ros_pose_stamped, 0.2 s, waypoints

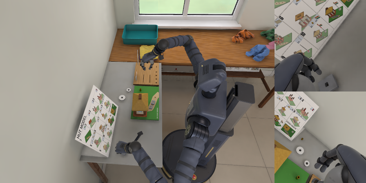R 478 -191 313, 0 0 -100, 95 31 0, 21, tips 15 29 124, 24 64 125, 6 65 125, -10 40 66, -21 39 60. L 475 341 35, 0 0 -100, -99 14 0, 28, tips 15 -17 124, 15 -77 126, 6 -43 74, -10 -40 66, -21 -39 60. Base. Camera 201 717 1187, 24 -59 -77, -94 -33 -4
right_pose: {position: {x: 0.4779, y: -0.1913, z: 0.3129}, orientation: {x: 0.588, y: 0.809, z: 0.000, w: 0.003}}
right_gripper: {position: 0.0206}
right_thumb: {thumb_x: 0.0152, thumb_y: 0.0289, thumb_z: 0.1242}
right_index: {index_x: 0.0239, index_y: 0.0645, index_z: 0.1254}
right_middle: {middle_x: 0.0060, middle_y: 0.0645, middle_z: 0.1251}
right_ring: {ring_x: -0.0099, ring_y: 0.0403, ring_z: 0.0660}
right_little: {little_x: -0.0215, little_y: 0.0392, little_z: 0.0597}
left_pose: {position: {x: 0.4747, y: 0.3411, z: 0.0354}, orientation: {x: 0.656, y: -0.754, z: 0.002, w: 0.001}}
left_gripper: {position: 0.0283}
left_thumb: {thumb_x: 0.0149, thumb_y: -0.0166, thumb_z: 0.1243}
left_index: {index_x: 0.0148, index_y: -0.0767, index_z: 0.1255}
left_middle: {middle_x: 0.0060, middle_y: -0.0431, middle_z: 0.0742}
left_ring: {ring_x: -0.0096, ring_y: -0.0397, ring_z: 0.0659}
left_little: {little_x: -0.0210, little_y: -0.0387, little_z: 0.0595}
base: {forward: 0.0000, left: 0.0000, turn_left: 0.000}

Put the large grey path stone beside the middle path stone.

right_pose: {position: {x: 0.4777, y: -0.1913, z: 0.3130}, orientation: {x: 0.588, y: 0.809, z: 0.000, w: 0.003}}
right_gripper: {position: 0.0200}
right_thumb: {thumb_x: 0.0152, thumb_y: 0.0290, thumb_z: 0.1242}
right_middle: {middle_x: 0.0060, middle_y: 0.0641, middle_z: 0.1250}
right_little: {little_x: -0.0213, little_y: 0.0392, little_z: 0.0591}
left_pose: {position: {x: 0.4746, y: 0.3407, z: 0.0359}, orientation: {x: 0.658, y: -0.753, z: 0.002, w: -0.001}}
left_gripper: {position: 0.0281}
left_thumb: {thumb_x: 0.0148, thumb_y: -0.0167, thumb_z: 0.1243}
left_index: {index_x: 0.0147, index_y: -0.0765, index_z: 0.1255}
left_middle: {middle_x: 0.0060, middle_y: -0.0432, middle_z: 0.0744}
left_ring: {ring_x: -0.0096, ring_y: -0.0397, ring_z: 0.0654}
left_little: {little_x: -0.0208, little_y: -0.0386, little_z: 0.0595}
